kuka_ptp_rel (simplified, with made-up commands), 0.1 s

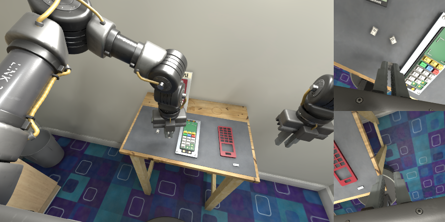R joints 121 45 -123 123 -70 13 -9, 447 -318 111, 0 0 -100, -13 -99 0, 18. L joints 109 6 -116 109 -62 11 25, 455 60 53, -1 0 -100, 24 -97 0, 8. Torso joints 608. Base. Camera 129 13 541, 67 11 -73, 17 -99 0

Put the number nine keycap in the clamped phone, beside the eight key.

R: PTP_REL {A1 0.11, A2 -0.04, A3 0.04, A4 -0.01, A5 -0.06, A6 0.14, A7 0.03}
L: PTP_REL {A1 0.62, A2 -1.62, A3 -0.44, A4 -0.71, A5 0.96, A6 0.78, A7 -9.37}
L: GRIP(5.5)
SET_torso({t1 -0.9})
